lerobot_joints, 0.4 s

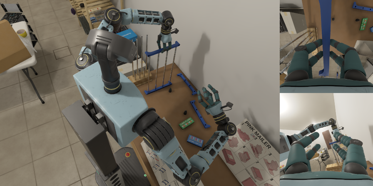R joints 5 34 -3 94 -29 74 -159, 459 -187 491, 16 88 45, 94 0 -33, 34, tips 19 -25 131, 19 25 131, -19 25 131, -19 -25 132. L joints 113 29 -123 68 -64 78 -75, 584 214 424, 1 0 -100, -27 -96 -1, 11, tips 19 13 130, 19 -14 131, -19 -14 130, -19 14 130. Torso joints 900. Base. Camera -171 -421 1273, 39 45 -81, 75 -66 -1
{"right_j1.pos": 4.7, "right_j2.pos": 34.1, "right_j3.pos": -3.0, "right_j4.pos": 93.6, "right_j5.pos": -29.1, "right_j6.pos": 74.2, "right_j7.pos": -159.4, "right_grip.pos": 30, "right_thumb_x.pos": 18.6, "right_thumb_y.pos": -25.1, "right_thumb_z.pos": 131.0, "right_index_x.pos": 18.6, "right_index_y.pos": 24.9, "right_index_z.pos": 131.2, "right_middle_x.pos": -18.6, "right_middle_y.pos": 25.3, "right_middle_z.pos": 131.4, "right_ring_x.pos": -18.6, "right_ring_y.pos": -24.8, "right_ring_z.pos": 131.6, "left_j1.pos": 112.9, "left_j2.pos": 28.7, "left_j3.pos": -122.9, "left_j4.pos": 68.3, "left_j5.pos": -63.7, "left_j6.pos": 78.3, "left_j7.pos": -74.6, "left_grip.pos": 10, "left_thumb_x.pos": 18.8, "left_thumb_y.pos": 12.9, "left_thumb_z.pos": 129.9, "left_index_x.pos": 18.6, "left_index_y.pos": -14.3, "left_index_z.pos": 130.8, "left_middle_x.pos": -18.6, "left_middle_y.pos": -13.7, "left_middle_z.pos": 130.4, "left_ring_x.pos": -18.6, "left_ring_y.pos": 13.6, "left_ring_z.pos": 130.0, "t1.pos": 899.8, "forward.pos": 0.0, "left.pos": 0.0, "turn_left.pos": 0.0}

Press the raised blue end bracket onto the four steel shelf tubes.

{"right_j1.pos": 4.6, "right_j2.pos": 34.1, "right_j3.pos": -3.0, "right_j4.pos": 93.8, "right_j5.pos": -29.1, "right_j6.pos": 74.2, "right_j7.pos": -159.4, "right_grip.pos": 31, "right_thumb_x.pos": 18.6, "right_thumb_y.pos": -25.8, "right_thumb_z.pos": 131.0, "right_index_x.pos": 18.6, "right_index_y.pos": 25.5, "right_index_z.pos": 131.1, "right_middle_x.pos": -18.6, "right_middle_y.pos": 25.4, "right_middle_z.pos": 131.4, "right_ring_x.pos": -18.6, "right_ring_y.pos": -24.6, "right_ring_z.pos": 131.6, "left_j1.pos": 112.9, "left_j2.pos": 28.7, "left_j3.pos": -122.9, "left_j4.pos": 68.4, "left_j5.pos": -63.7, "left_j6.pos": 78.3, "left_j7.pos": -74.6, "left_grip.pos": 14, "left_thumb_x.pos": 18.8, "left_thumb_y.pos": 16.7, "left_thumb_z.pos": 130.0, "left_index_x.pos": 18.6, "left_index_y.pos": -17.6, "left_index_z.pos": 130.9, "left_middle_x.pos": -18.6, "left_middle_y.pos": -17.1, "left_middle_z.pos": 130.7, "left_ring_x.pos": -18.6, "left_ring_y.pos": 17.2, "left_ring_z.pos": 130.2, "t1.pos": 900.2, "forward.pos": 0.0, "left.pos": -0.1, "turn_left.pos": 0.0}
